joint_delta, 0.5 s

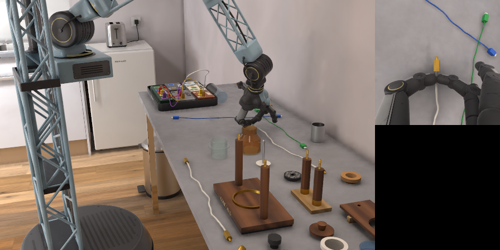R joints 44 58 7 92 29 41 -66, 664 -342 37, 18 39 -90, 98 0 20, 0, tips 0 -13 159, 30 96 175, 0 7 162, -30 96 176. Torso joints 573. Base. Camera -250 -1659 599, 41 85 -33, 90 -44 -3

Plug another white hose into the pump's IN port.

R503519504493501487493500t500504497i500500500m500492495r500500500 B500500500
